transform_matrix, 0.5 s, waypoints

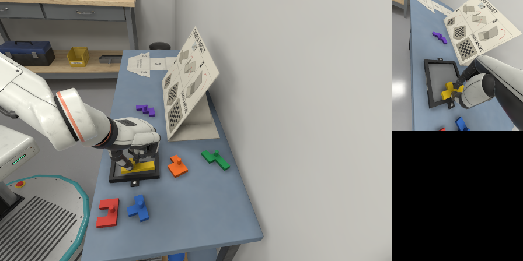R 608 181 860, -1 0 -100, 17 99 0, 0, tips 22 51 176, 23 79 178, 9 64 89, -14 61 80, -31 60 72. Base. Camera 887 -137 1352, -22 71 -67, 93 36 7
matrix: -0.986 0.167 -0.008 0.608 0.167 0.986 0.003 0.181 0.009 0.002 -1.000 0.860; gripper: 0.000; thumb: 0.022 0.051 0.176; index: 0.023 0.079 0.178; middle: 0.009 0.064 0.089; ring: -0.014 0.061 0.080; little: -0.031 0.060 0.072
base: 0.000 0.000 0.000

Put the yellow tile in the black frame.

matrix: -0.964 0.265 0.010 0.608 0.265 0.963 0.042 0.180 0.002 0.043 -0.999 0.855; thumb: 0.025 0.068 0.171; index: 0.026 0.063 0.172; ring: -0.015 0.061 0.080; little: -0.030 0.060 0.072
